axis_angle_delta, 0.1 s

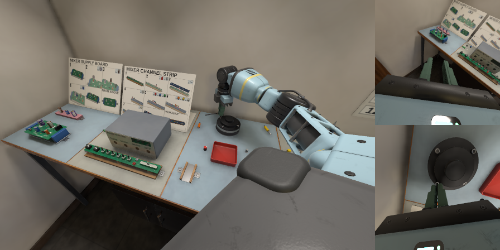R 528 -605 82, -1 0 -100, -90 44 1, 4. L 551 350 263, 85 -34 -41, -37 -93 0, 25. Base. Head -40 40. Camera 154 -55 534, 59 -49 -64, -64 -76 0

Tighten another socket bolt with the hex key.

right position: 0.1 -0.1 0.0; rotation: -0.01 -0.01 -1.00 26.0; gripper: 0.0
left position: 0.0 0.0 0.0
base: 0.0 0.0 0.0
head: 0.2 0.0
